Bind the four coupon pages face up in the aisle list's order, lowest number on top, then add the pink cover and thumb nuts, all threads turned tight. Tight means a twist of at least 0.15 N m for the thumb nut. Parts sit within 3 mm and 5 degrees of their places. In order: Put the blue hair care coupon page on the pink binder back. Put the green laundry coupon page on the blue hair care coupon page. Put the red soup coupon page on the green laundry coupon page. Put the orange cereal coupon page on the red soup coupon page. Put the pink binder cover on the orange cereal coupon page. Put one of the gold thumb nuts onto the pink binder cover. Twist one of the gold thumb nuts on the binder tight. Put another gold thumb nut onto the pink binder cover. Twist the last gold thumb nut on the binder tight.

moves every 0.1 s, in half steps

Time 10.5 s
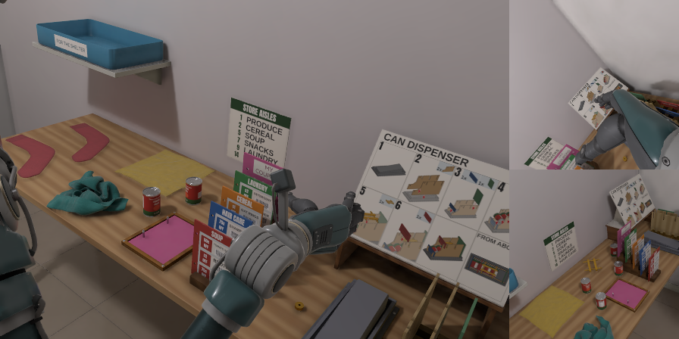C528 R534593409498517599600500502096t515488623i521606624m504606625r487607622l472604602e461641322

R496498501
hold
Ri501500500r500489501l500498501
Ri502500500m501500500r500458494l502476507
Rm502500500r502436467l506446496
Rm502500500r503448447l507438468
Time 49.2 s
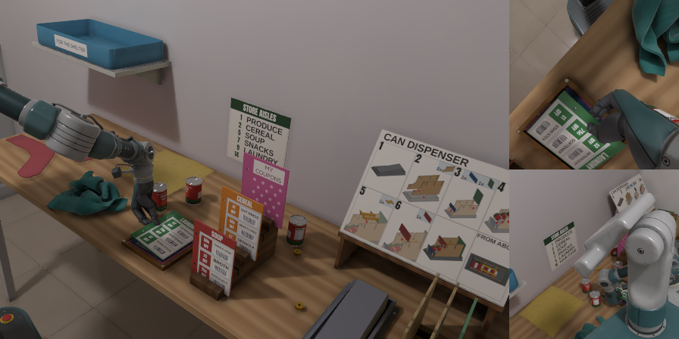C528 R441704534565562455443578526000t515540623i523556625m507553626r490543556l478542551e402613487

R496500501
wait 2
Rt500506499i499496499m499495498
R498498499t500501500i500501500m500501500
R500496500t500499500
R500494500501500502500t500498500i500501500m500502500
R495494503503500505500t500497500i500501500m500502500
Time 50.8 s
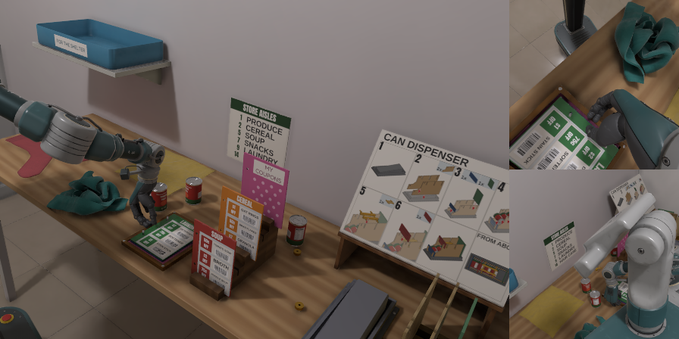C528 R438704536546583469426555538011t515534624i524560625m507560625r490542559l478541553e402612482

R504500495508500509500r500499504
R501500496m499501501r500500502l500500502
Rm499502501
R499500498
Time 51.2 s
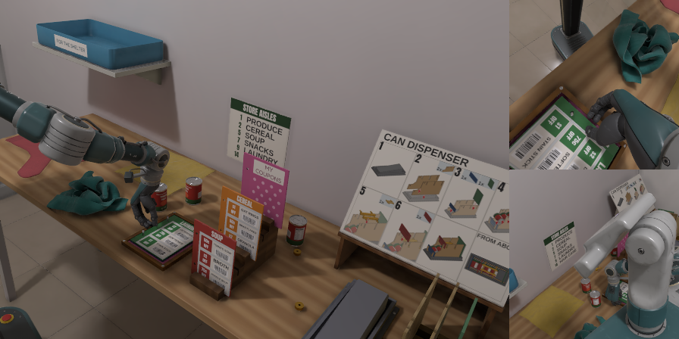C528 R439704535543586472424551539012t515533624i524560625m506560625r490541563l478540557e401612481

hold
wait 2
R498486499493500496500t500495500i500505501m501508501r500500501l500500501
R498472499489502488500m501509501r500500502
R501456498487504475500t500495500m500505500l500500501
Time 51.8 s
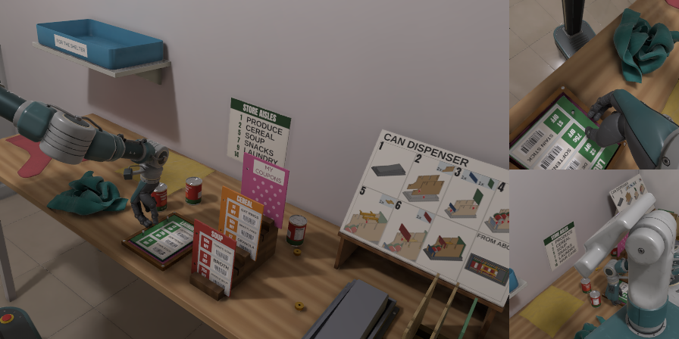C528 R439702535546583469426555538020t515530624i524564626m507567626r490541564l478540558e402611481

R501448490484506462500i500502500m500500499l501500501
R504450480490514451500r500499501
R504462474501520442500m500498500
R505478470512522437500l500499501
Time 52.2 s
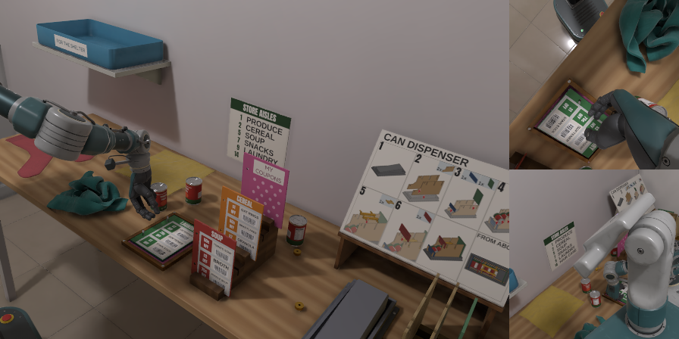C528 R441691531567561458452579540023t515528624i524566626m507567625r490540566l479540559e402606474

R507490469520524433500
R510494467522524432500
R509494469524524432500e485516479
R512494468524524432500
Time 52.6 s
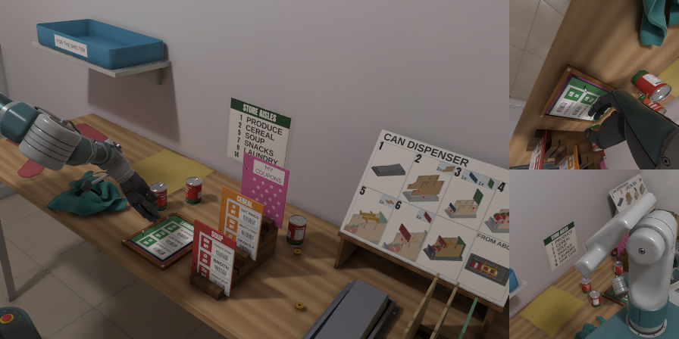C528 R444689523582532452501582557023t515528624i524566626m506566626r490540566l479539560e398608467

R516494467524522432500
R527498460527520437500
R538500449531516445500
R557502434535512452500
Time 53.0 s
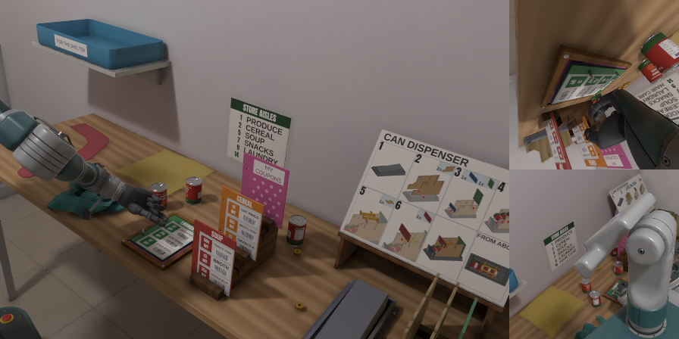C528 R450687514582506443544559568023t515528624i524566626m506566626r490540566l479539560e395614465

R571504423537508461500
R573506424534502468500e492498483
R564506431531500474500
R548502452524500482500
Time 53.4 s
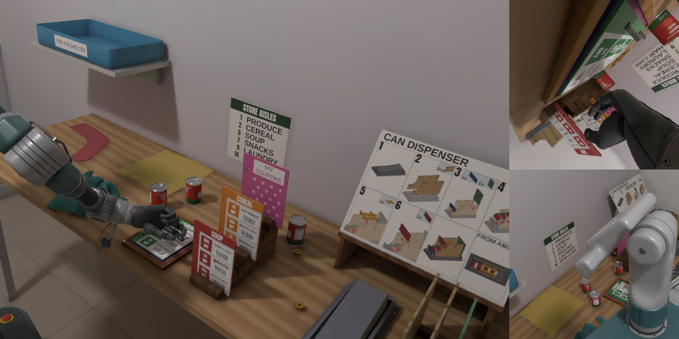C528 R465689498580500440557528577023t515528624i524566626m506566626r490540566l479539560e393615461

R528502469515500490500
R510500486
R501498496
hold
hold
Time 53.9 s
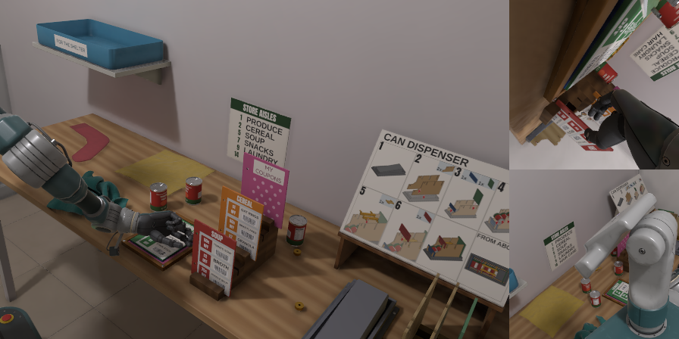C528 R469689494580501440558520579023t515528624i524566626m506566626r490540566l479539560e392615461

R503498497501500498500
R511498493t500503500i500497500m500497500
R519498487t500505500i500494500m500494500
R524496482t500505500
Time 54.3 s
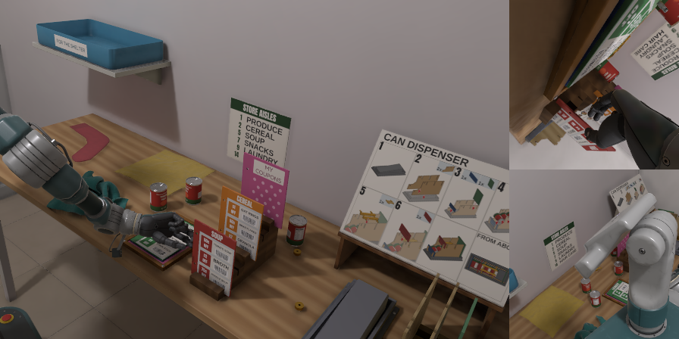C528 R472689493580500440558519579018t515530624i524563626m506563626r490540566l479539560e392615461

R527496479500498500500t500505500i500494500m500494500
R524496482t500505500i500494500m500494500
R516496488t500505500i500494500m500494500
R509498492t500505500i500494500m500494500
